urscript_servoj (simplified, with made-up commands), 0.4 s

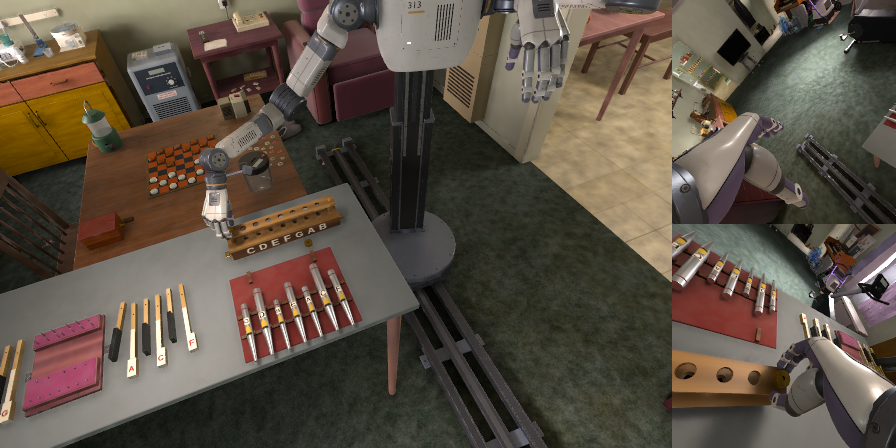R joints 1 38 32 64 54 -59 -43, 434 -647 911, -1 -1 -100, 100 -6 -1, 36, tips 15 21 125, 24 72 125, 7 72 126, -10 40 65, -21 40 59. L joints 105 30 -72 97 72 -98 63, 571 88 1417, 0 0 -100, -100 0 0, 96, tips 15 12 123, 21 -106 124, 4 -106 125, -13 -107 122, -28 -104 102. Torso joints 897. Base. Camera 1266 -224 1816, -67 -7 -74, 1 100 -10
right: servoj([0.0245, 0.6586, 0.5515, 1.1228, 0.9419, -1.0340, -0.7533])
right: rq_move(159)
right: set_thumb([0.015, 0.021, 0.125])
right: set_index([0.024, 0.072, 0.125])
right: set_middle([0.007, 0.072, 0.126])
right: set_ring([-0.010, 0.040, 0.065])
right: set_little([-0.021, 0.040, 0.059])
left: servoj([1.8312, 0.5188, -1.2591, 1.6922, 1.2515, -1.7160, 1.0977])
left: rq_move(0)
left: set_thumb([0.015, 0.012, 0.123])
left: set_index([0.021, -0.106, 0.124])
left: set_middle([0.004, -0.106, 0.125])
left: set_ring([-0.013, -0.107, 0.122])
left: set_little([-0.028, -0.104, 0.102])
set_torso([0.897])
set_base([0.000, 0.000, 0.0000])

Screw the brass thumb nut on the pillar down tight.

right: servoj([0.2923, 0.8140, 0.3811, 0.6711, 1.2389, -1.3106, -1.5467])
right: rq_move(192)
right: set_thumb([0.015, 0.028, 0.125])
right: set_index([0.024, 0.067, 0.126])
right: set_middle([0.007, 0.065, 0.126])
right: set_ring([-0.010, 0.040, 0.066])
right: set_little([-0.021, 0.039, 0.060])
left: servoj([1.8323, 0.5204, -1.2583, 1.6951, 1.2526, -1.7176, 1.0988])
set_base([0.000, 0.000, -0.0001])
